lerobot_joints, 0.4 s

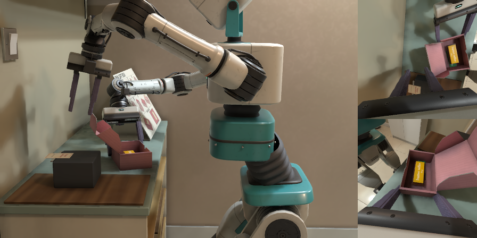R joints 66 42 -72 90 -71 79 -72, 433 -89 21, -26 56 -78, 91 41 0, 103. L joints 120 17 -109 83 -72 79 -9, 538 61 193, 24 0 -97, -92 -33 -23, 48. Torso joints 288. Base. Camera 104 1290 412, 10 -98 -19, -99 -10 1
{"right_j1.pos": 66.3, "right_j2.pos": 42.1, "right_j3.pos": -71.8, "right_j4.pos": 90.5, "right_j5.pos": -71.1, "right_j6.pos": 78.8, "right_j7.pos": -72.2, "right_grip.pos": 81, "left_j1.pos": 120.5, "left_j2.pos": 16.8, "left_j3.pos": -109.0, "left_j4.pos": 83.4, "left_j5.pos": -72.3, "left_j6.pos": 78.7, "left_j7.pos": -8.6, "left_grip.pos": 38, "t1.pos": 287.9, "forward.pos": 0.0, "left.pos": 0.0, "turn_left.pos": 0.0}

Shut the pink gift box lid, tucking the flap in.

{"right_j1.pos": 66.3, "right_j2.pos": 42.1, "right_j3.pos": -71.8, "right_j4.pos": 90.5, "right_j5.pos": -71.1, "right_j6.pos": 78.8, "right_j7.pos": -72.3, "right_grip.pos": 78, "left_j1.pos": 118.4, "left_j2.pos": 16.9, "left_j3.pos": -112.1, "left_j4.pos": 82.6, "left_j5.pos": -73.6, "left_j6.pos": 74.6, "left_j7.pos": -5.0, "left_grip.pos": 38, "t1.pos": 288.2, "forward.pos": 0.0, "left.pos": 0.0, "turn_left.pos": 0.0}
